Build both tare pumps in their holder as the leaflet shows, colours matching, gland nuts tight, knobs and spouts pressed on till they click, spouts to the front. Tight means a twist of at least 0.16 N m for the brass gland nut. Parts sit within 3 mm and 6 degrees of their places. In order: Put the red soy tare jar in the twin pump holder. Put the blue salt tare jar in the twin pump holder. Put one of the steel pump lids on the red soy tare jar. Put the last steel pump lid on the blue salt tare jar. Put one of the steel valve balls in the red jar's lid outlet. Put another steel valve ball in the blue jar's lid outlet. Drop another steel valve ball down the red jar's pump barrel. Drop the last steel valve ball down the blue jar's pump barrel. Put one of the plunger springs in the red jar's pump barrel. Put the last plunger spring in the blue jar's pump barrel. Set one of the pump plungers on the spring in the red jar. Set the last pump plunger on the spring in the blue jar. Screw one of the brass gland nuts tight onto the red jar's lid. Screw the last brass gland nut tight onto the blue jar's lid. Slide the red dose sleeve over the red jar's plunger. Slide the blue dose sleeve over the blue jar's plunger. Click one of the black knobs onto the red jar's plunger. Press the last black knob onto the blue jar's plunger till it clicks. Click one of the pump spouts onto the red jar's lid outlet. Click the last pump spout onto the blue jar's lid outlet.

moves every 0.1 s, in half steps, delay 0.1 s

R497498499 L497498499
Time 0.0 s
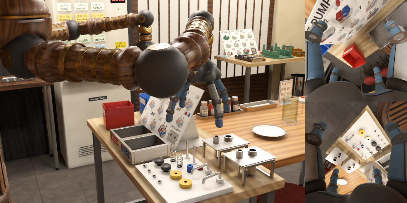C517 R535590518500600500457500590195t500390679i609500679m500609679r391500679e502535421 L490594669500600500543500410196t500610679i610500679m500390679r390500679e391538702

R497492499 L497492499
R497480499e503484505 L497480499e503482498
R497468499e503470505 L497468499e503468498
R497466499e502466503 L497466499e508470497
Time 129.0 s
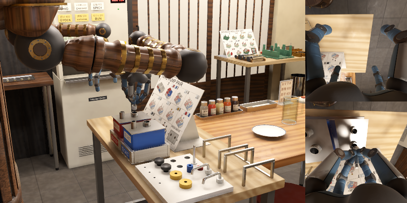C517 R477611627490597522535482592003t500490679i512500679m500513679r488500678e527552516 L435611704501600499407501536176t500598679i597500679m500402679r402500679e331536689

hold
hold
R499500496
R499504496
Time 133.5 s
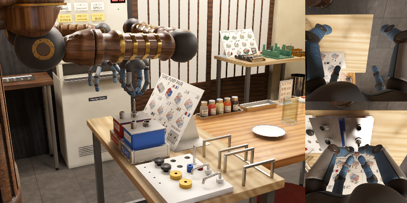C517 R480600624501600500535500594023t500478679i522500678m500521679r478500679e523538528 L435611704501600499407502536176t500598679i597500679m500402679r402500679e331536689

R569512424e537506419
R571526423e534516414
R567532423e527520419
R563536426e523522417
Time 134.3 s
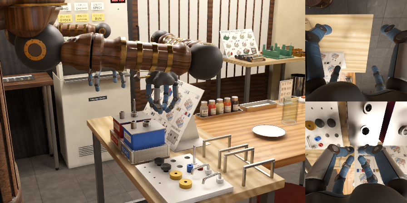C517 R511614592500600500535500594023t500478679i522500678m500521679r478500679e535546490 L435611704501600499407502536176t500598679i597500679m500402679r402500679e331536689

R564544427e503518423
R564544427e499520428
R563544429e496520430
R563546429e494520434
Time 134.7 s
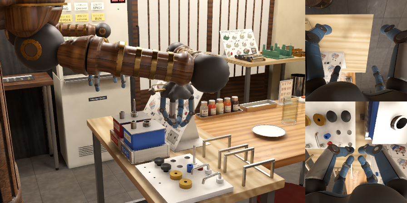C517 R525624576500600500535500594023t500478679i522500678m500521679r478500679e535550472 L435611704501600499407501536176t500598679i597500679m500402679r402500679e331536688

R562546431e492518438
R553538442e492516452
R539528454e493512464
R519516475
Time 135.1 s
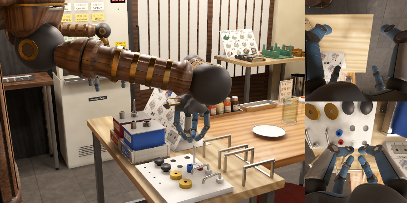C517 R537633564500600500535500594023t500478679i522500678m500521679r478500679e533554460 L435611704501600499407501536176t500598679i597500679m500402679r402500679e331536688

hold
hold
hold
R501526497
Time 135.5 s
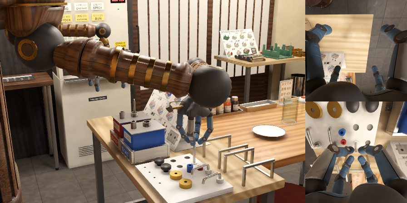C517 R537634563500600500535500594023t500478679i522500678m500521679r478500679e533554459 L435611704501600499407501536176t500598679i597500679m500402679r402500679e331536688

R501554497
R498566497
R499560498e494528509
R498546497
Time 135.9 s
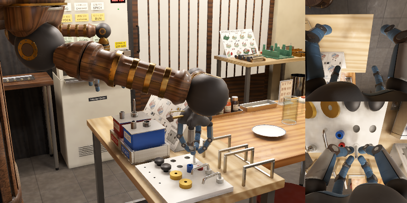C517 R537647563500600500535500594023t500478679i522500678m500521679r478500679e531561460 L435611704501600499407501536176t500598679i597500679m500402679r402500679e331536689

R499528498
R499512498
R499502498
hold
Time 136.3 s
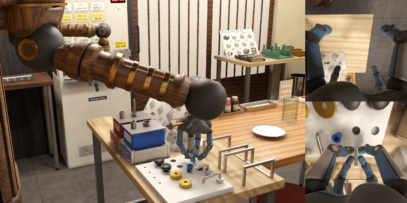C517 R538651563500600500535500594023t500478679i522500678m500521679r478500679e531563460 L435611704501600499407501536176t500598679i597500679m500402679r402500679e331536689

Rt500505500i496500500m500495500r505500500
hold
Rt500505500i496500500m500495500r505500500
Rt500505500i495500500m500495500r506500500
Rt500505500m500495500r505500500
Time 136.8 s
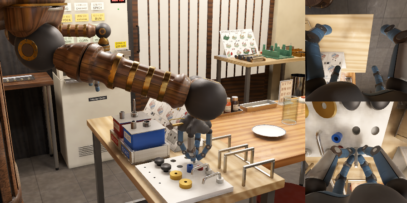C517 R538651563500600500535500594012t500484679i517500679m500516679r483500679e531563460 L435611704501600499407501536176t500598679i597500679m500402679r402500679e331536689

Rt500505500i495500500m500495500r506500500
Rt500505500i495500500m500494500r506500500
Rt500500499i495500500m500499499r501500499
Rt500504498i496500498m500494497r506500497
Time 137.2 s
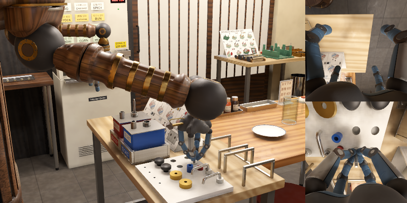C517 R538651563500600500535500594006t500487680i513500680m500513681r487500681e531562460 L435611704501600499407501536176t500598679i597500679m500402679r402500679e331536689

Rt500510494i488500492m500486491r515500491
Rt500515492i481500488m500479487r522500487
Rt500512493i485500490m500482489r518500489
Rm500483490r517500490
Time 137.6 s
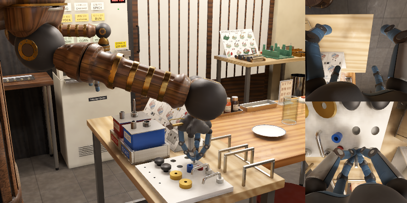C517 R538651563500600500535500594004t500489679i512500679m500512679r488500679e531563460 L435611704501600499407501536176t500598679i597500679m500402679r402500679e331536689

hold
Ri485499491
hold
R499488498
R499472498
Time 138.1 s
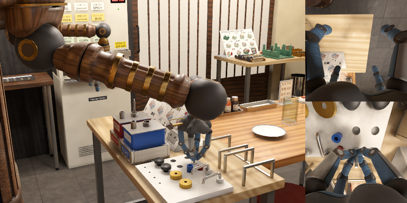C517 R538651563500600500535500594004t500489679i512500678m500512679r488500679e531562460 L435611704501600499407501536176t500598679i597500679m500402679r402500679e331536689

R496454498
R493442500504500502500e507474496
R481432511507500503500t500513493i483500490m500480489r519500489e508470497
R462422523508500504500t500514492i481500488m500478487r521500487
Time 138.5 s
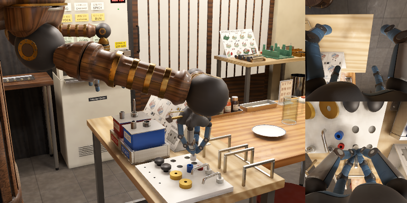C517 R536640564500600502535498594004t500489679i512500678m500512679r488500679e532557459 L435611704501600499407501536176t500598679i597500679m500402679r402500679e331536689

R446420534509500506500t500515491i480499487m500477486r522500486
R436428541511500505500t500516490i479499486m499477484r523500485
R429436545511500505500e507486532
R425442546509500506500i479500487m499477485
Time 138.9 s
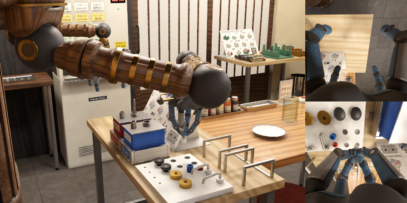C517 R524624573497600509535493593003t500489679i512500678m500512679r489500679e534553463 L435611704501600499407501536176t500598679i597500679m500402679r402500679e331536689

R424446549509500506500
R419452552511500505500
R418458553511500505500e503500551
R418466553511498505500e502498557
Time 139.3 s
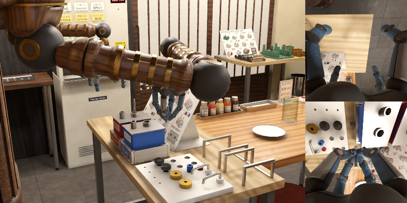C517 R507613584493598516536487593003t500489679i512500678m500512679r489500679e534552473 L435611704501600499407501536176t500598679i597500679m500402679r402500679e331536689

R426482548511498505500e497510553
R441502535508500504500e494522538
R463510520505500504500e496518522
R485506506504500502500
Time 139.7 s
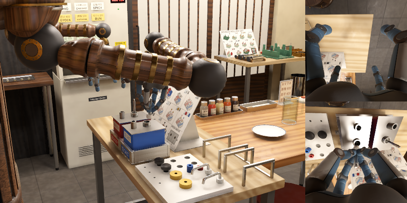C517 R492611594491597521536483592003t500489679i512500678m500512679r489500679e534555482 L435611704501600499407501536176t500598679i597500679m500402679r402500679e331536689

R497500499
hold
hold
R499502496
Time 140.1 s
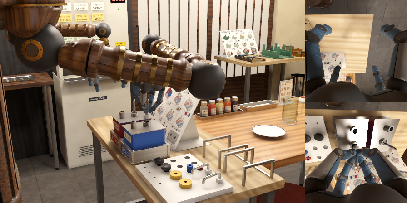C517 R491611595490597523536482592003t500489679i512500678m500512679r489500679e534555482 L435611704501600499407501536176t500598679i597500679m500402679r402500679e331536689

R499506496
R501508497
R499510498
R498510497
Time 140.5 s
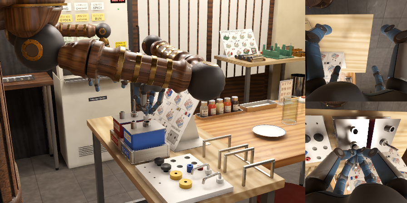C517 R492613595490597523536482592003t500489679i512500678m500512679r489500679e533556481 L435611704501600499407501536176t500598679i597500679m500402679r402500679e331536689

R498508497
R499506496
R501504494
R499500496497500499500
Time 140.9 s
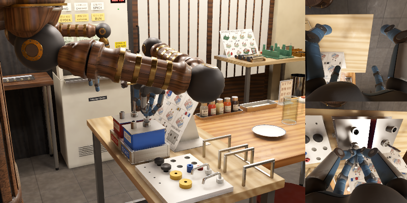C517 R492615595490597522536482592003t500489679i512500678m500512679r489500679e533558481 L435611704501600499407501536176t500598679i597500679m500402679r402500679e331536689

R497500499492500496500
R497498502486500493500
R495498506482500491500
R494500509480500492500
